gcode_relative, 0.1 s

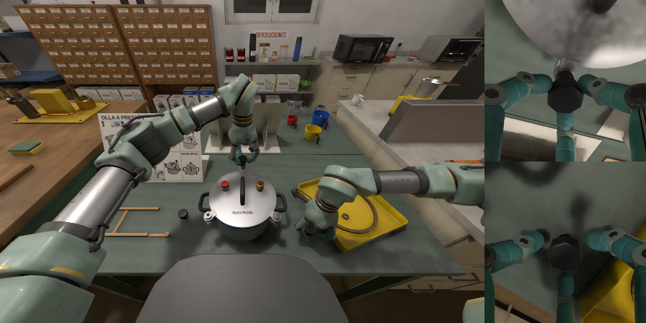R 357 -232 33, 0 0 -100, 25 -97 0, 48, tips 0 -32 147, 28 16 147, -28 16 147. L 555 -3 173, 0 0 -100, -76 65 0, 30, tips 0 22 146, 20 -11 145, -20 -12 146. Base. Head 0 42. Camera 110 -2 569, 74 0 -68, 0 -100 0

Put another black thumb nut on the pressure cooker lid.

T1 G91 G1 X0.0 Y0.0 Z0.0 A0.0 B0.0 C0.0 S49.1
T2 G91 G1 X-0.7 Y-0.3 Z-1.5 A0.0 B0.0 C0.0 S14.9
